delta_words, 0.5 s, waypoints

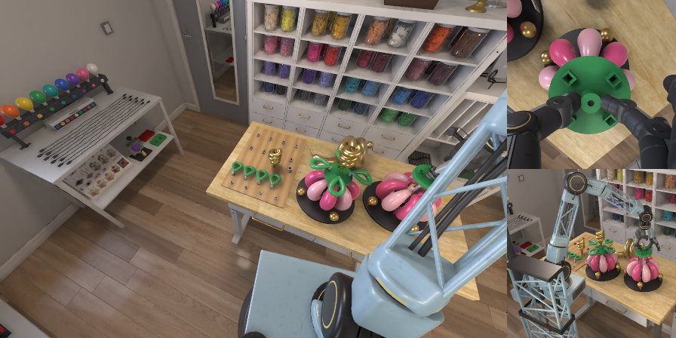R 675 569 417, -3 98 18, 93 -4 37, 19, tips 0 -23 175, 30 95 177, 0 19 177, -30 94 176. Base. Camera 848, 0 79 61, 100 0 0

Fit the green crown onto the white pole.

R down 13 close 15t500506498i500499500m500491497r500500501 B500500500
